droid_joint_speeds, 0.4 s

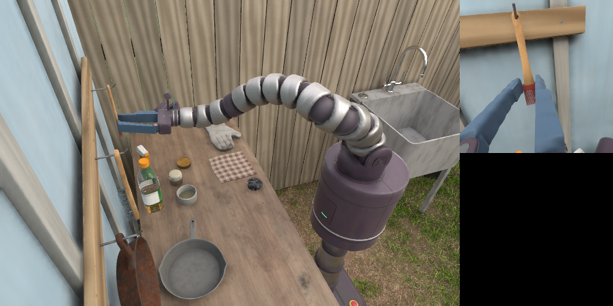R joints 0 21 32 15 109 18 26, 818 -396 1312, 99 -13 9, -13 -99 2, 34. Torso joints 391. Camera 718 632 1967, -23 -72 -65, -95 30 0

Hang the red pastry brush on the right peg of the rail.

[-0.02, 0.00, 0.01, 0.00, 0.01, 0.01, 0.00, 0.57, 0.000]
